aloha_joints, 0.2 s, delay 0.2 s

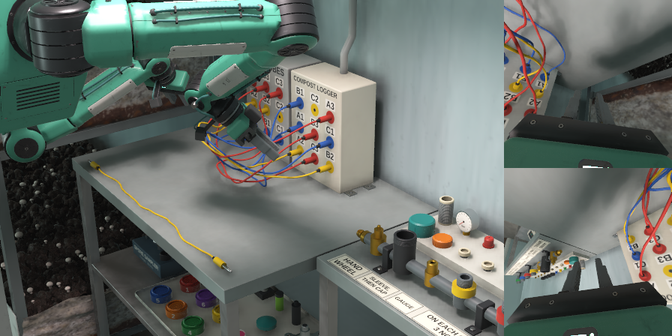R joints 89 18 -126 110 -138 89 -39, 564 -133 1036, 59 -38 -71, 55 84 0, 28. L joints 6 10 -13 117 -20 -94 43, 553 302 1034, 51 40 -76, -59 81 4, 29. Torso joints 855. Base. Camera -375 -1595 1800, 47 78 -42, 85 -53 -3
[0.099, 0.182, -0.219, 2.049, -0.347, -1.640, 0.758, 0.26, 1.551, 0.313, -2.206, 1.916, -2.410, 1.550, -0.688, 0.26, 0.855, 0.000, 0.000, 0.000]

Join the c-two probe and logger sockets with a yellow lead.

[-0.101, 0.129, -0.209, 2.134, -0.589, -1.683, 1.005, 0.26, 1.414, 0.318, -2.182, 1.984, -2.321, 1.781, -0.368, 0.28, 0.855, 0.000, 0.000, 0.000]
